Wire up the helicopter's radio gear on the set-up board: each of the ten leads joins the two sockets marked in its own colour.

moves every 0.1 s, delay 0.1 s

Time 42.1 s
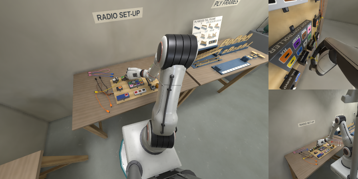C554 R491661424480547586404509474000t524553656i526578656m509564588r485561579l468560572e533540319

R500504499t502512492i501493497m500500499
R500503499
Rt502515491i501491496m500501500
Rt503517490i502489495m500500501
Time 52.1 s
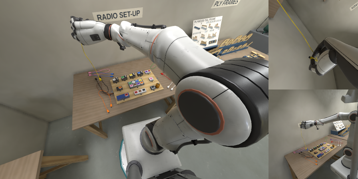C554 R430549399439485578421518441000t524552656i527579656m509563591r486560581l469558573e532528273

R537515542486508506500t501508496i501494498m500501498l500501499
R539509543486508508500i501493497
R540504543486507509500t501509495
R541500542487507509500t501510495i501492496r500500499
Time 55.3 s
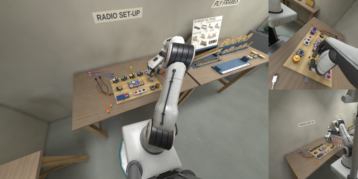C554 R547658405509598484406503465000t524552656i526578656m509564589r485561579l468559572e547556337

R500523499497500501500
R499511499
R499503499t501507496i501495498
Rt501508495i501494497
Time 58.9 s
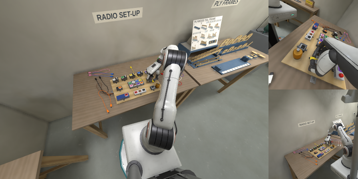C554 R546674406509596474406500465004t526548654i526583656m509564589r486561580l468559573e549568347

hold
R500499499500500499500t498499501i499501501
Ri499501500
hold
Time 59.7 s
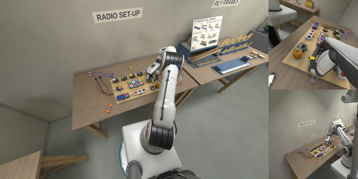C554 R547675406512595470406501465005t525547655i525584656m509563593r486560583l469557576e548573350

R500498499
R500494498i501495500
R501488496t499504499i500499499
R501481495t499504499
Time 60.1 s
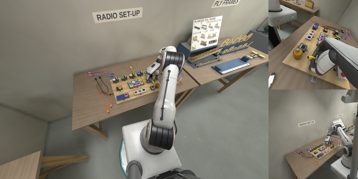C554 R547674405512595470406500465000t525552655i526581658m509562605r486558594l470555585e548572349

R500475496500500501500
R498470498502500501500t500504500
R494469499506501502500t501502499i501495498
R490470498510502504500t502511494i503487493m500500496r499500497l500501497
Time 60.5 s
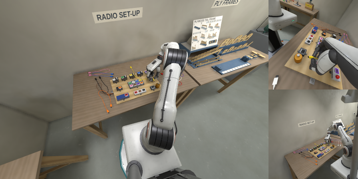C554 R546661404510596475406500465000t524556655i526582657m509562605r486558594l470555585e547563343

R487475498514503505500t503519489i504479488r499500496l501500496
R485482498515504505500t503521487i504478487m500500495r500500496l501501496
R483488499516504506500t503521488m500500496r500500496l501501496
R482491499518503507500m500500496r500501496l501501496
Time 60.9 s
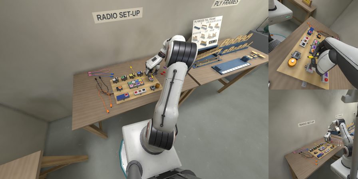C554 R540654405503600493405501470000t524556654i527579656m509562600r486557589l470556580e546552333

R482494498518503506500m500500496r500501496
R480497498518504506500t504522487m500500496r500501496l500501497
R479499499519504507500m500500496r500501496l500501497
R479501499519503507500m500500496r500501496l500501497
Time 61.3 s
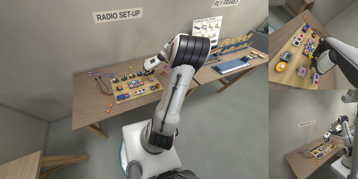C554 R531652407494598521403499476000t524557654i526579656m509562595r486558584l470557576e543541320

R480503499519503507500m500500496r499501497l500501497
R480505499518503507500
R481506499517503507500m500502498r499502498l500501499
R482508499516503506500
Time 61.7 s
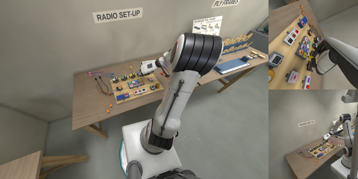C554 R521653408487587547402496480000t524557654i526579656m509562590r486559581l469559573e540536309

R485511499515503505500
R488513499512502505500
R491515499508501504500
R495516500504500502500
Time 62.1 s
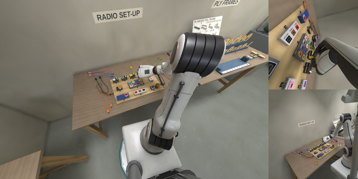C554 R515658409484575564402493483000t524557654i526579656m509564589r485561580l469559572e540535307

R497510500
hold
hold
hold
hold
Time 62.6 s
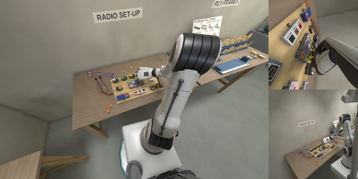C554 R514661410483573566402492483000t523557654i526579656m509564589r485561580l469559572e540536310

hold
hold
hold
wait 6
R500490499
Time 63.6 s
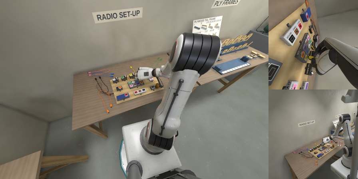C554 R514661410483573566402492483000t523557654i526579656m509564589r485561580l469559572e540536310

R500479499
R501471499
R501471499
R502485499497499499500
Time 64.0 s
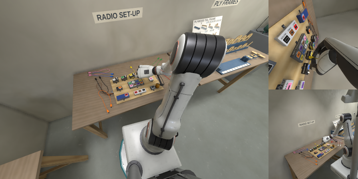C554 R514654409483573566402492483000t523557654i526579656m509564589r485561580l469559572e539534305

R505502498493498498500
R508508498488498496500
R511504497485497495500
R512500496484497494500
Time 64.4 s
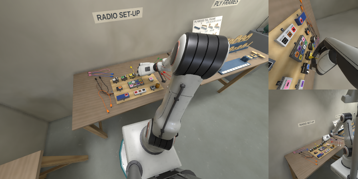C554 R517652408485582555402494481000t523557654i526579656m509564589r485561580l469559572e539534306

R513499495483497494500
R513498495482497494500
R514498495481496494500
R514499495480496493500
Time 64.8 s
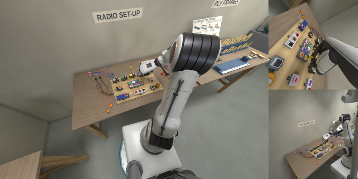C554 R523653405490595531403497477000t523557654i526579656m509564589r485561580l469559572e540538314

R515500495480496493500
R515501495480496493500
R515504495480496492500
R513508495481496493500
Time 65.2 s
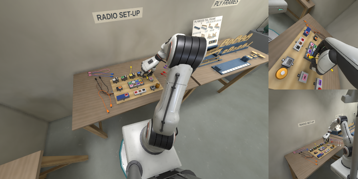C554 R529653402498600504404499471000t523557654i526579656m509564589r485561580l469559572e542543323

R512512495482496494500
R510519495484497495500
R507524496488498496500
R504524497494499497500
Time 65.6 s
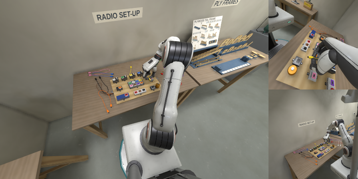C554 R535658398508597478406500466000t523557654i526579656m509564589r485561580l469559572e543554336

R502520498
R501511498
hold
hold
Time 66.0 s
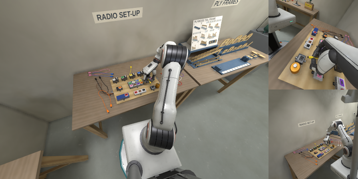C554 R537667397510596472406500465000t523557654i526579656m509564589r485561580l469559572e544560341

R499507499
R499516499
R500516499
R500511500
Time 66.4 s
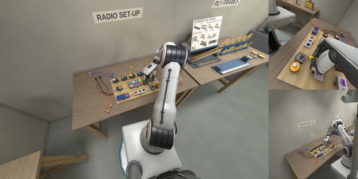C554 R537671397510596473406500465000t523557654i526579656m509564589r485561580l469559572e544561342

R500506499
R500503499
hold
hold
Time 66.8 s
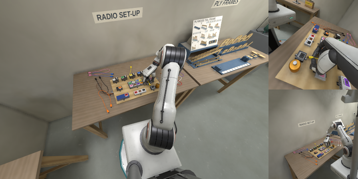C554 R537674397510596473406500465000t523557654i526579656m509564589r485561580l469559572e544562343

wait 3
R500500499r500501499
Rt504517490i503483489m500499502r500500501l501499501
Rt503504496i501494495m500499507r500499502l502497504
Rt501492501i498505500m500498514r500497508l501497509
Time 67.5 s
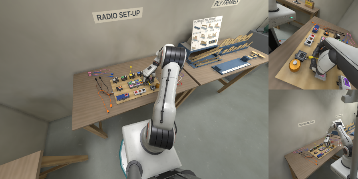C554 R537675397510596473406500465000t524557653i529579656m509563592r486560581l469558574e544563343

Rt501489502i496509501m500499512l501498510
Rt501489502i498510502m500500511
R498500499500500500500t500494501i497509502r500500503
Rt500499500i498508502m500501505r500500503l500500502
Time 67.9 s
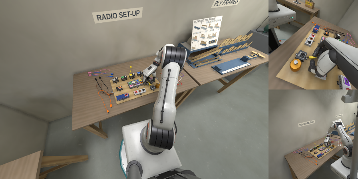C554 R537674397510596473406500465007t525545655i526584656m509562607r486558589l470556583e544563344

R497500500i498508502r500500503
Ri498508502m500500501r500500503
Ri498508502r500500503
R496499500m500500499r500499502
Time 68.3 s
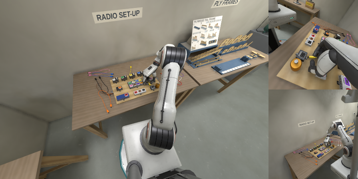C554 R537674397509596473407499464007t525546655i525586656m509562609r486558593l469556585e544563344

R496497500m500500498
R496491500i498508502
R496485499m500500498
R497479499i498505501
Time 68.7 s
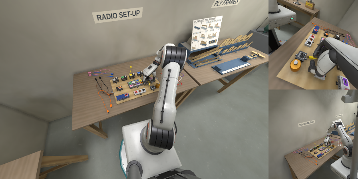C554 R537672398510596473406499465010t525546655i524592657m509562607r486557594l469556585e544562343

R499475499i500496499
R500467501502500500500i501494499
R499460503504500502500
R497467506509500504500
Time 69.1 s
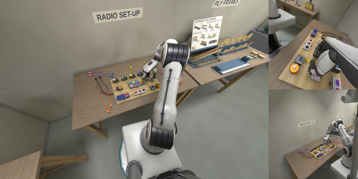C554 R536659398510596475406500465009t524546655i525590657m509562606r486557594l469556585e543557339

R496483510514500505500
R496504511514500505500
R497522508510500504500
R499528504505500503500
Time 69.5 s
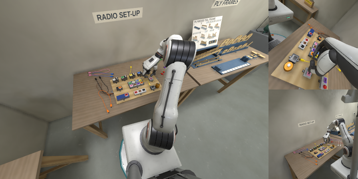C554 R534658404502600494406500465008t525546655i525589657m509562606r486557594l469556585e543551333

R500523501
R500513499
hold
hold
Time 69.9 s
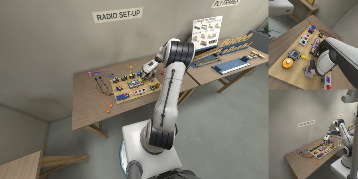C554 R534665405501600496406499465008t525546655i525589657m509562606r486557594l469556585e544553334

R500498499501500500500
R500499499
R501501496
R504505486500497500500
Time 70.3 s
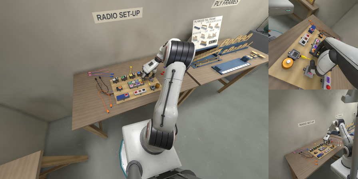C554 R534664405501600497406500465008t525546655i525589657m509562606r486557594l469556585e544552334

R506510479500495500500
R506513481500495500500
R504515486500496500500
R502515492
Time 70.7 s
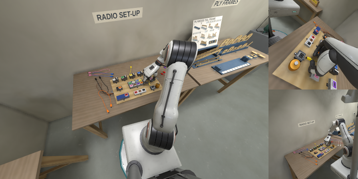C554 R536670397501600497409500458008t525546655i525589657m509562606r486557594l469556585e545551333

R502514494
R501511497
R500508498
hold
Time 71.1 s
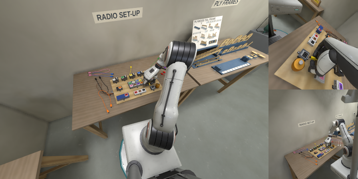C554 R537676396501600497409499458008t525546655i525588656m509562606r486557594l469556585e545553334

Rt500498499
Rt500501498i500497499m500500499r500500499l501500499
Rt501505498i501494498m500499495r500500496l501500496
R501501499t500507498i501492497r500500496
R500501499t500499501i500502501m500500502r500500502l500500501
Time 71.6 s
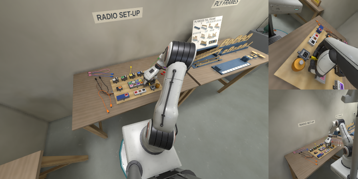C554 R537676396501600497409500458003t525548653i526584655m509561602r486557591l470556582e545553334

R500501500i499505502m500500503r500500503
R500501499i499506503
Rt500497502i499505503m500501501
Rt500497502r500500501
Rt499496502i498506503
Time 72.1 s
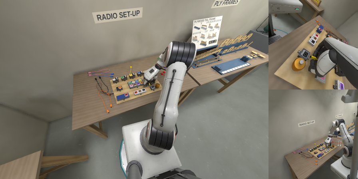C554 R537676396501600497409500458005t525547654i526585655m509562605r486557594l470556584e545553334

Rt499503501i499499502
Rt500505501i500497502
hold
Rt500504500i500496501
Ri500496501
